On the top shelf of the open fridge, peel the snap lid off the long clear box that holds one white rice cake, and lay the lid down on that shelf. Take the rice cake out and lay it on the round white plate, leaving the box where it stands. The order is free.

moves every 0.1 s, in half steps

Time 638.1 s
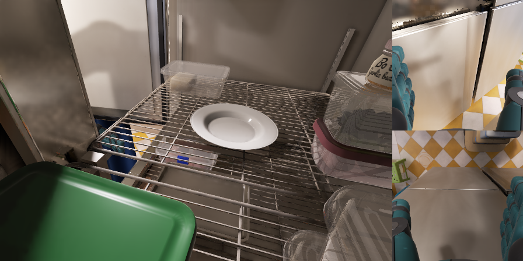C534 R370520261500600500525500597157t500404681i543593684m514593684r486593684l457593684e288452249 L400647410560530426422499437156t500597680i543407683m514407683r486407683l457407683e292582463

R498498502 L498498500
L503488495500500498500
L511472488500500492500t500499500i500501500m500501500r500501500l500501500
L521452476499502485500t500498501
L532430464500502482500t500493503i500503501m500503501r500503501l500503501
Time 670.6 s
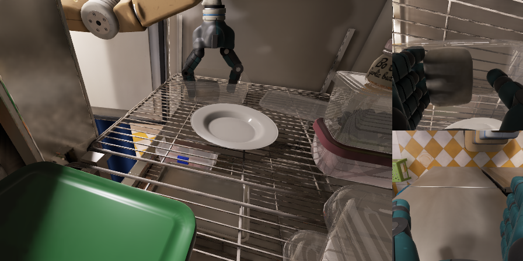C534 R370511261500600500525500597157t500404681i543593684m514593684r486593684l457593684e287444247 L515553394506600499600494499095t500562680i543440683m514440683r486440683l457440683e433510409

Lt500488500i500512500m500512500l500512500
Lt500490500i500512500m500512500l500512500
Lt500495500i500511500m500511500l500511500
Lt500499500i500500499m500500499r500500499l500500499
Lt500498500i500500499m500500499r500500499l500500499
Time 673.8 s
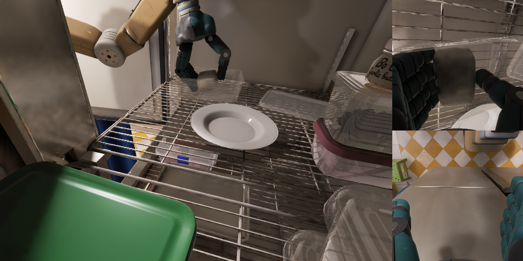C534 R370511261500600500525500597157t500404681i543593684m514593684r486593684l457593684e287444247 L512547400536593495592463488059t500541680i543455684m514455684r486455684l457455684e427537427

L467494532497510485500
L467498530498508489500
L468500526497508493500
L469496520497506495500
L472492517499504496500
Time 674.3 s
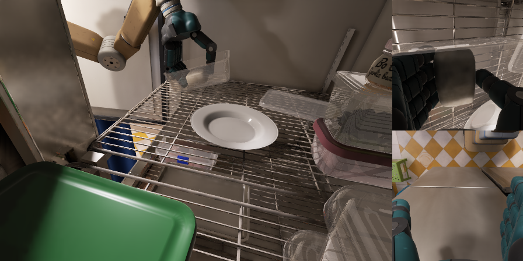C534 R370511261500600500525500597157t500404681i543593684m514593684r486593684l457593684e287444247 L504546406544589491588455482059t500541680i543456684m514456684r486456684l457456684e421544441

L480484510499504496500
L489474504499502496500
L500460498499500494500
L512450492499500494500
L521442488499500496500
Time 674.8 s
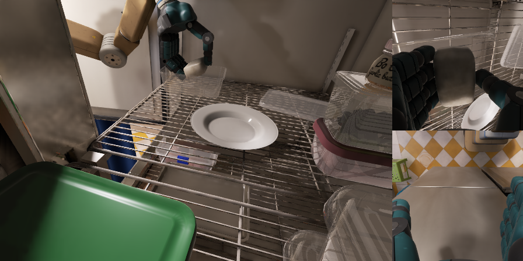C534 R370511262500600500525500597157t500404681i543593684m514593684r486593684l457593684e287444247 L503539407548587489585450481059t500540680i543456684m514456684r486456684l457456684e422541444

L527438485499500496500
L525444487
L518456491
L509472496
L500486498
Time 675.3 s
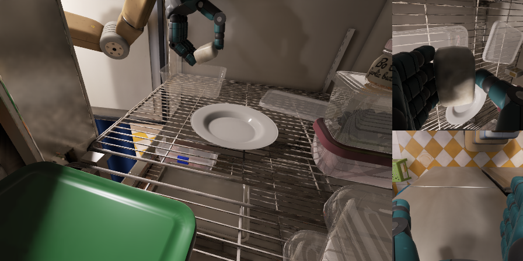C534 R370511261500600500525500597157t500404681i543593684m514593684r486593684l457593684e287444247 L509527404550586488584449481059t500540680i543456684m514456684r486456684l457456684e427531437

hold
hold
L498496502500500498500
hold
hold
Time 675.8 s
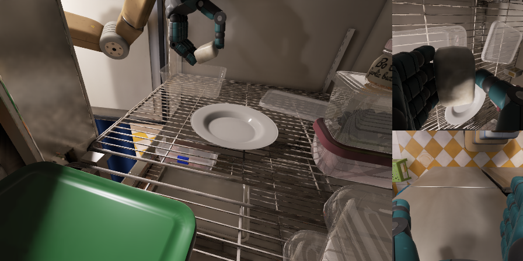C534 R370511261500600500525500597157t500404681i543593684m514593684r486593684l457593684e287444247 L510527404550586489584448481059t500540680i543456684m514456684r486456684l457456684e427531437

hold
L499494485
L503494464
L509492434500502500500
L513492415t500493499m500504499r500503499
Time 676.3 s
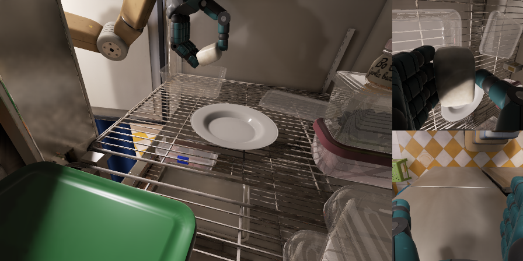C534 R370511262500600500525500597157t500404681i543593684m514593684r486593684l457593684e287444247 L511527396550586488584449481059t500540680i543456684m514456684r486456684l457456684e429531429

L515492403
L516494401500502500500
L516496401
L517500405500502502500
L518506408501502504500
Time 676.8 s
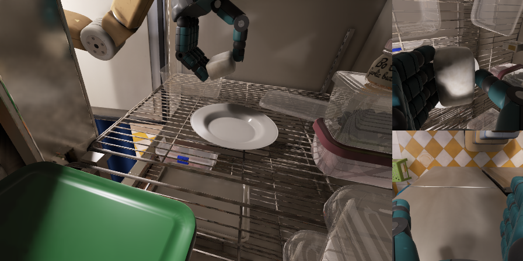C534 R370511261500600500525500597157t500404681i543593684m514593684r486593684l457593684e287444247 L518527366548587488585451479058t500540680i543456683m514456683r486456683l457456683e430525406

L518512412501502506500
L516522420502500509500
L516532432502500509500
L512536449500500508500
L509536465500500508500
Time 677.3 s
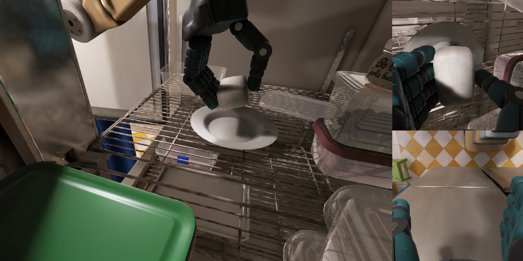C534 R370511261500600500525500597157t500404681i543593684m514593684r486593684l457593684e287444248 L523536346539592490589460478058t500539680i543456683m514456683r486456683l457456683e428510388

L505536476501500506500
L498540487501500504500
L495540497
L491532504e494476491
L490524510498500500500e497488495
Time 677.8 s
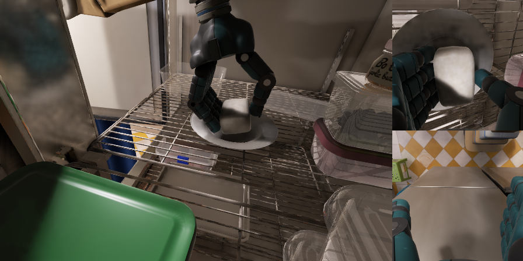C534 R370511261500600500525500597157t500404681i543593684m514593684r486593684l457593684e287444248 L526547342535593491590464477058t500539680i543456683m514456683r486456683l457456683e425496381

L485510511e502506502
Re511488508 L483504513500500500500e503522505
hold
hold
hold
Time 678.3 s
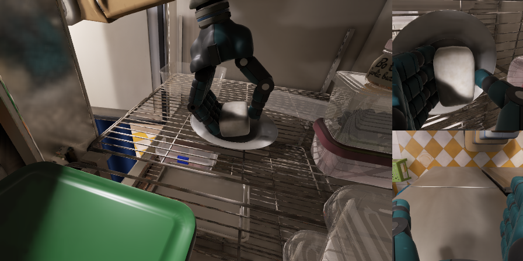C534 R370511261500600500525500597157t500404681i543593684m514593684r486593684l457593684e287444248 L525549342535593491590464477058t500539680i543456683m514456683r486456683l457456683e426499382

hold
hold
Lt500495500m500503500r500503500
L486496507t500498500i500501500m500501500r500501500l500501500
L486494507t500501500i500499500m500499500r500499500l500499500
L486492507
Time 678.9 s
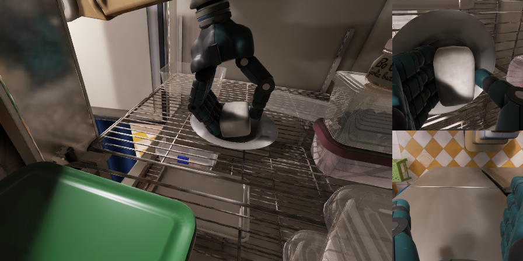C534 R370511261500600500525500597157t500404681i543593684m514593684r486593684l457593684e287444248 L526549342535593491590464477059t500540680i543455684m514455684r486455684l457455684e425497381

L486492509498500498500i500499500m500499500r500499500l500499500
L488490510
L485492511t500503500i500498500m500498500r500498500l500498500e500494500
L486494509t500506500r500497500e495484497
L486488507t500512500i500492500m500492500r500491500l500492500e497494495
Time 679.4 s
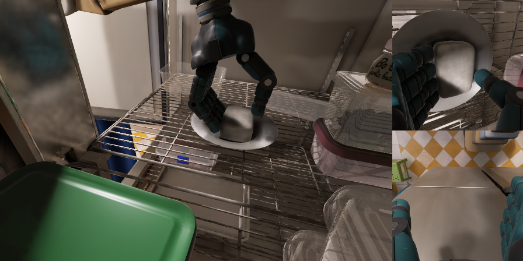C534 R370511261500600500525500597157t500404681i543593684m514593684r486593684l457593684e287443248 L526547342536593490590463477064t500542680i543453684m514453684r486453684l457453684e425494381

L484482509t500506500i500498500m500498500r500496500l500498500e502512502
L480468510t500509500i500494500m500494500r500491500l500494500
L473456513498500498500t500505500i500497500m500497500r500496500l500497500
L467442512497500493500t500510500i500492500m500492500r500492500l500492500
L464448515498500491500t500510500
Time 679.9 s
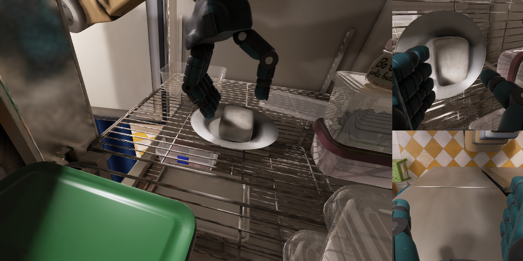C534 R370511261500600500525500597157t500404681i543593684m514593684r486593684l457593684e287443248 L523537343538592490589461478081t500552680i543445684m514445684r486445684l457445684e427506385

L467446514496500489500t500508500i500496500m500496500r500496500l500496500
L460458518496500487500i500500499m500500499r500500499l500500499
L455466522495500483500i500501500m500501500r500501500l500501500
L450472525494500480500
L445480530494500480500
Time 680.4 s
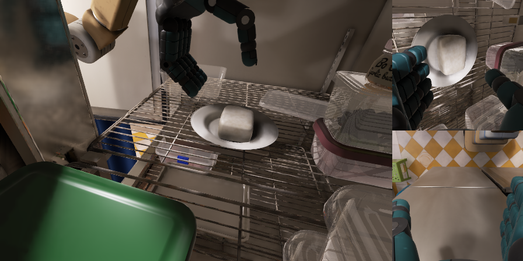C534 R370511261500600500525500597157t500404681i543593684m514593684r486593684l457593684e287444248 L513526347552584486582446479091t500560680i543443683m514443683r486443683l457443683e427526391

L440486535494500478500
L431486539493500474500
L420484545492500470500
L413482550492500468500
L415484548492498468500
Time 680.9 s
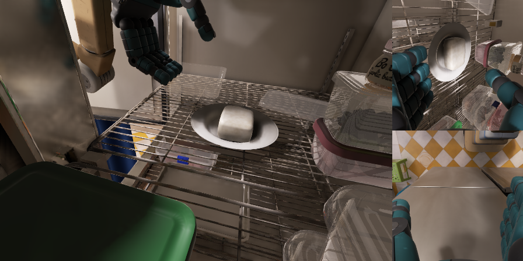C534 R370511261500600500525500597157t500404681i543593684m514593684r486593684l457593684e287443248 L493521358573565481563424484091t500560680i543443684m514443684r486443684l457443684e419551398

L429486541493498474500
L449490529496500481500
L472494517498500489500
hold
L499498504
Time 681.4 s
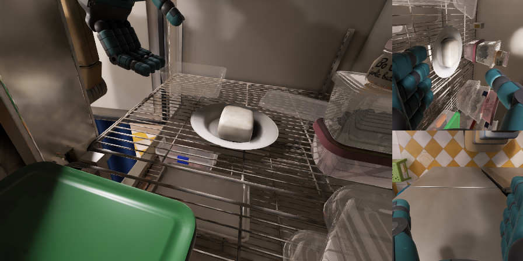C534 R370511261500600500525500597157t500404681i543593684m514593684r486593684l457593684e287443248 L481519364583552478550414487091t500560680i543443684m514443684r486443684l457443684e411563398

hold
hold
hold
hold
hold
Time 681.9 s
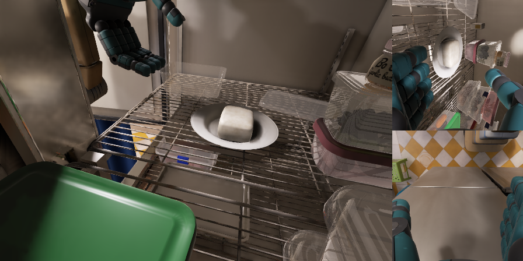C534 R370511261500600500525500597157t500404681i543593684m514593684r486593684l457593684e287443248 L481519364583552479550415487091t500560680i543443684m514443684r486443684l457443684e411562398

hold
hold
hold
hold
hold
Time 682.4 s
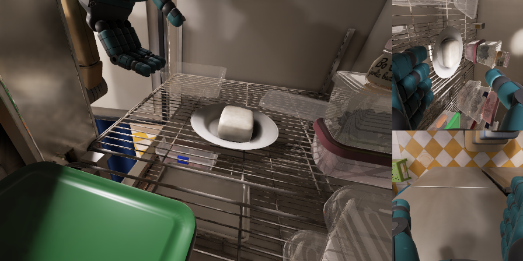C534 R370511261500600500525500597157t500404681i543593684m514593684r486593684l457593684e287443248 L482519364583552479551415487091t500560680i543443684m514443684r486443684l457443684e411562398

hold
hold
hold
hold
hold
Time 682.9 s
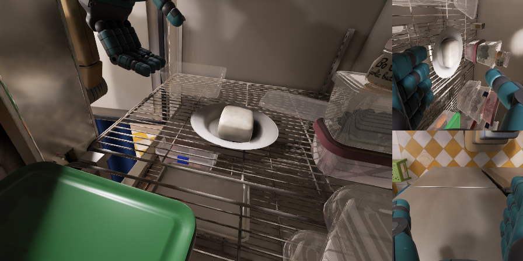C534 R370511261500600500525500597157t500404681i543593684m514593684r486593684l457593684e287443248 L482519364583552479551415487091t500560680i543443684m514443684r486443684l457443684e411562398

done
